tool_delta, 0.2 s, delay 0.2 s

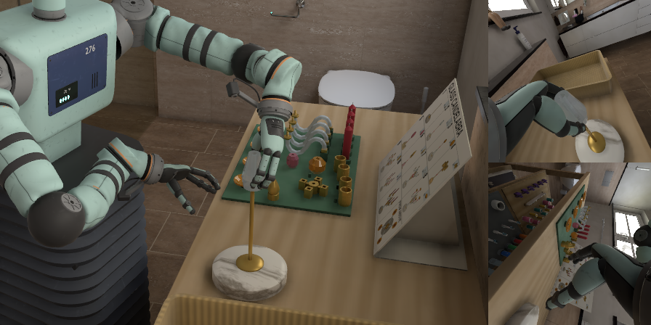R -72 735 1181, 73 58 -36, 48 -7 87, 79, tips 13 -7 104, 18 84 106, 3 86 105. L 34 585 1017, -33 94 -10, -29 -1 96, 33, tips 12 -13 104, 20 -58 105, 5 -58 105. Base. Camera 818, 1 48 88, 100 -2 0

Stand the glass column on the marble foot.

R500500500500500500501t500499500i500502500m500500500 L493500517500500500485t503477495i499511497m500510496 B500500500
